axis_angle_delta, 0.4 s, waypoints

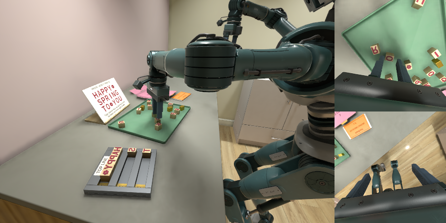R 394 -136 277, 0 0 -100, 0 -100 0, 110. L 456 362 51, 0 0 -100, 92 -39 0, 33. Base. Camera 60 784 338, 57 -70 -43, -77 -64 3

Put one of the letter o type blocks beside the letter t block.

right position: 0.0 0.0 0.0
left position: -0.2 0.1 -2.2; rotation: -0.32 -0.35 0.88 0.6
base: 0.0 0.0 0.0
